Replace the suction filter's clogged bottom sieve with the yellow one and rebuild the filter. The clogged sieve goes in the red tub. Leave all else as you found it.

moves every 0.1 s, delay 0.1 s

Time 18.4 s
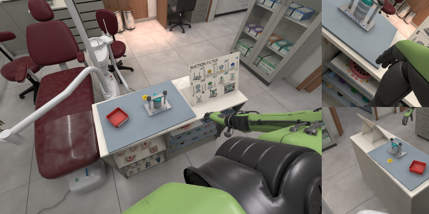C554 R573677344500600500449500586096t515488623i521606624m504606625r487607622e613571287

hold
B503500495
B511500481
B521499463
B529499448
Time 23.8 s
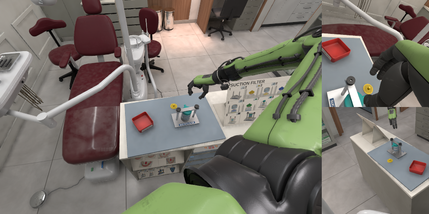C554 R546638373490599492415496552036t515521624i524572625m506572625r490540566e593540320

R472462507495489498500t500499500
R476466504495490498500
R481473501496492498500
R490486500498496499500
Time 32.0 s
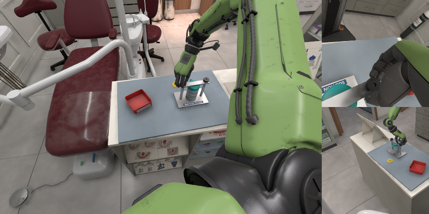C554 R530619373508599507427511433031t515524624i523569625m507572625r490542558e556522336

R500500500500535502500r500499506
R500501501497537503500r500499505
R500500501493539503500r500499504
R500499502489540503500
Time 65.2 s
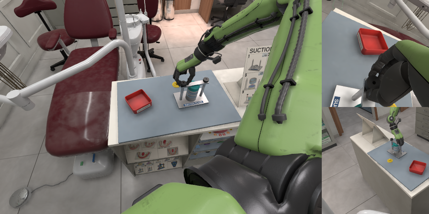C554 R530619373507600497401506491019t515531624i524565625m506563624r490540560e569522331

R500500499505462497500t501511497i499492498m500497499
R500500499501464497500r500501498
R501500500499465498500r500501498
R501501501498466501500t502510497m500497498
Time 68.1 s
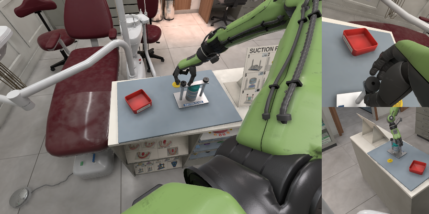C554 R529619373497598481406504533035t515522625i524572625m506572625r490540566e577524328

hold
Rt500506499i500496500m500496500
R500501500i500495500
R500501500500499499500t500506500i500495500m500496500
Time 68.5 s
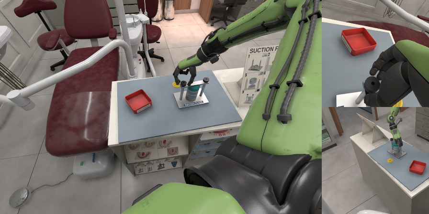C554 R529619373497598481406504533031t515524624i524570625m506570625r490540566e577524328

Ri500495500m500496500
R499500499500499500500t500499500i499499500m500500501
R499500499501499500500t501511497i499495499m500495499r500500499
R500500500501498500500t502522493i498490497m499491496r500500497
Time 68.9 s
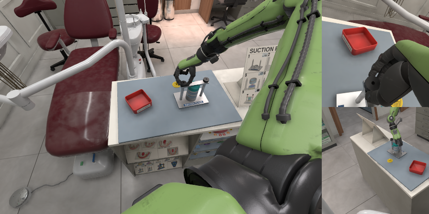C554 R529619373498598481405504532024t515527625i524566626m506566625r490540566e576524328

R500500499502496499500t502515496i499493498m500494497
R499500499505487498500t502516495i499492497m500496498r500500497
R498499498509476497500t502517494i499490497m500496498r500500497
R498499497511467497500t502518494m500495498
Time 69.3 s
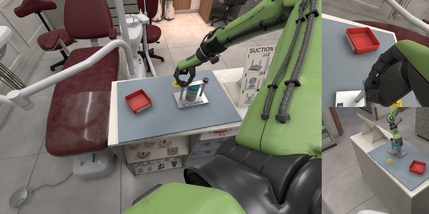C554 R530620373502599487402505518019t515530624i524565625m506563624r490540562e573523329

R499500497511462497500t502520494i498487497m500493498r500500497
R500500498508461497500t503521493i498487496m500492497r500501497
R500500498505462497500t503520493
R500500499501464497500t503519494i499488497r500501498
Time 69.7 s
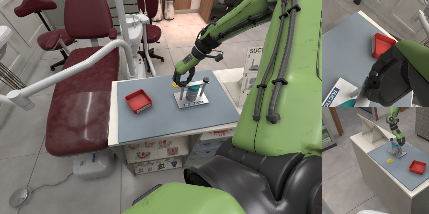C554 R530619373509600505408510463018t514531624i524565625m506563624r490541558e563521333

R501500500499465498500t503518494m499493497r500501498
R502501500498466501500t503516495i499489498m500494498
R502501501497466503500t503514496i498491498m500495499r500501499
R503501501497469506500t504511497i498493498m500496499
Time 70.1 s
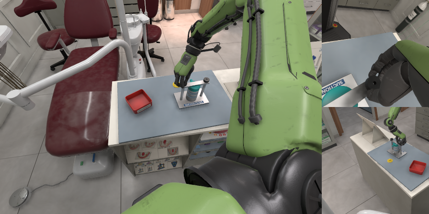C554 R530619372506600507434509425018t513531624i524565625m506563624r490542556e553523337

R503501502498474508500t504507498i499494498m500497499
R502501502499484506500t504505499i500495499m500498499
Rt504503499i500496499m500499499
Rt504506498i499493498m500497498
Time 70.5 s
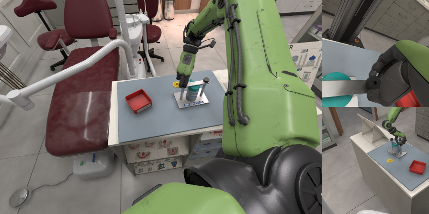C554 R530619373494600504467502405020t514530624i524566626m506564625r490543556e546528340

R502501501t503507498
Rt502506499i499494499m500497499
Rt501502500i500498500m500499500
R502501501501503499500t500499500i500501500m500501500
R501500501501513495500t500498500i500502500m500503500
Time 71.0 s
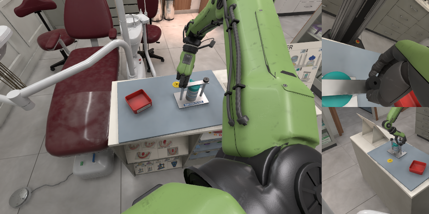C554 R530619373494600504466502406021t514529624i524566626m506565625r490543556e546528340

R500498500502523492500t500496500i500503500m500504500
R500498500503530493500t500495500i500504500m500504500
R499498499503533495500t501495500i500505500m500505500r500499504
R499498499502534498500t501496500i500503500m500503500r500499505
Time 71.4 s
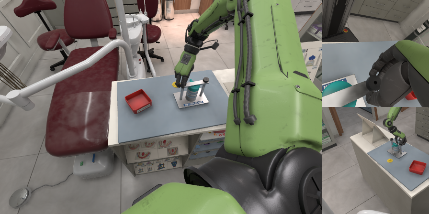C554 R530619373506600507437509423030t514525624i524570626m506569625r490543556e551524338

R499498500502534501500r500499506
R500500500500535502500r500499505
R501501501497537503500r500499505
R501500501493539503500
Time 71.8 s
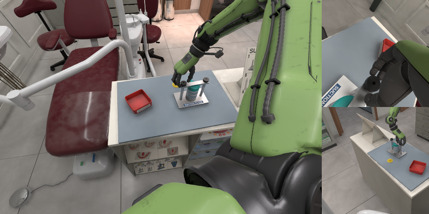C554 R530619373508600504406509466035t514522624i524572626m506572625r490541563e563521333

R500499502489540503500
R500500502488538503500
R500502502488533503500
R500502501493519502500
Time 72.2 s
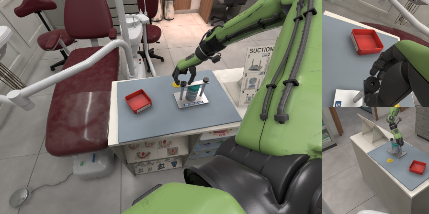C554 R529619373499598482404504528035t514522624i524572626m506572625r490540566e576524328

R500500501498506501500
hold
hold
hold
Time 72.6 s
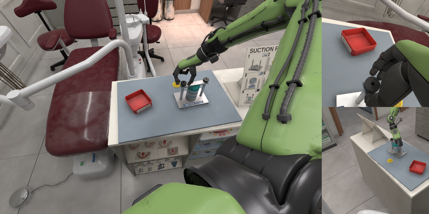C554 R529619373497598481406504533035t514522624i524572626m506572625r490540566e577524328

R500498499
R500496499
R500497500
hold
hold
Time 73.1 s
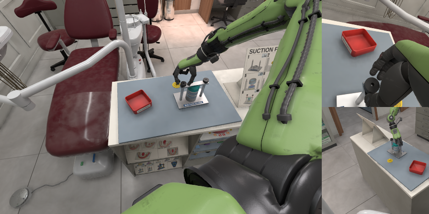C554 R529619373497598481406504533035t514522624i524572626m506572625r490540566e577524328

Ri500498499
R500500499t501504500i500494499m500495500
Ri500494500
R500501499m500495500
R500501500501499499500t500503500i500496500m500496500
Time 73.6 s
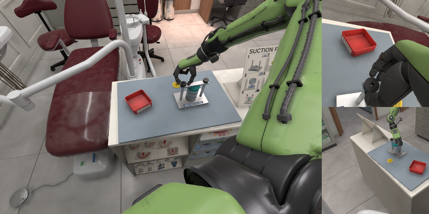C554 R529619373497598481406504533028t515525624i524567625m506568625r490540566e577524328

hold
R500500499501499499500t500503500
R500500499501498499500t500506499i499496499m500497499
R500500499501496500500t502524492i498487496m500489495r500500498
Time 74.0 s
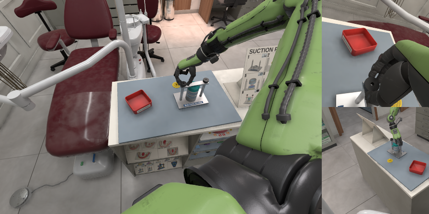C554 R530620373499598482405505531023t515527624i524565625m506564625r490540566e576524328

R499500499505487499500t505538483i497479492m499482491r500500497
R499499498509476497500t505535484m499484492
R499499497511467496500t504530487i497481493m500487494r500500497
R499499497511462497500t502522492i498486496m501491497r500500497
